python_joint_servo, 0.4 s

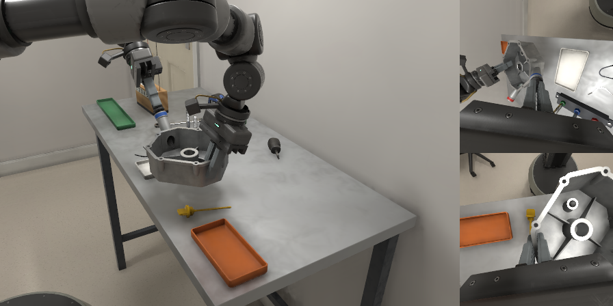R joints 103 37 -121 87 -74 30 132, 498 -326 99, -32 12 -94, -6 99 15, 7. L joints 86 15 -84 108 -54 -7 172, 472 -94 181, 6 -66 -75, 16 75 -64, 4. Torso joints 714. Camera 181 -959 499, 45 77 -45, 87 -50 1
right.servo_j([1.794, 0.643, -2.117, 1.525, -1.297, 0.521, 2.311])
right.gripper.move(0.007)
left.servo_j([1.499, 0.257, -1.472, 1.879, -0.950, -0.126, 2.994])
left.gripper.move(0.004)
torso.move(0.714)

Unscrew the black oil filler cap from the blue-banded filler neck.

right.servo_j([1.796, 0.652, -2.112, 1.524, -1.293, 0.534, 2.303])
right.gripper.move(0.000)
left.servo_j([1.500, 0.258, -1.471, 1.882, -0.951, -0.126, 2.996])
left.gripper.move(0.032)
